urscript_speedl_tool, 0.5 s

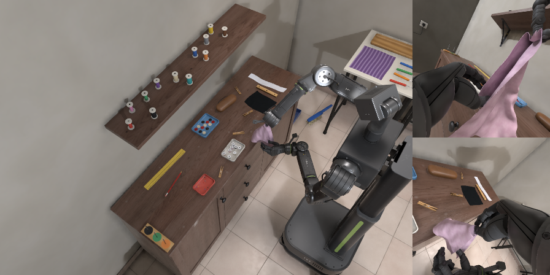R 222 1462 1047, 0 100 0, 16 0 99, 0, tips 14 37 102, 20 47 105, 5 45 103, -8 36 47, -18 35 42. L 214 1599 1015, -74 21 64, 68 25 69, 22, tips 13 -22 104, 20 -56 105, 5 -57 105, -9 -34 55, -18 -33 50. Base. Camera 1903, -6 83 55, 100 7 0

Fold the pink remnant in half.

speedl(in_tool([0.000, 0.000, 0.000, 0.00, 0.00, 0.00]), a=5) # right
rq_move(255) # right
set_thumb([0.000, 0.000, 0.000]) # right
set_index([0.000, 0.000, 0.000]) # right
set_middle([0.000, 0.000, 0.000]) # right
set_ring([0.000, 0.000, 0.000]) # right
set_little([0.000, 0.000, 0.000]) # right
speedl(in_tool([0.000, 0.000, 0.000, 0.00, 0.00, 0.00]), a=5) # left
rq_move(212) # left
set_thumb([0.000, -0.008, -0.001]) # left
set_index([-0.001, 0.007, -0.001]) # left
set_middle([0.000, 0.007, -0.001]) # left
set_ring([0.000, 0.000, 0.000]) # left
set_little([-0.001, 0.002, 0.000]) # left
set_base([0.000, 0.000, 0.000])
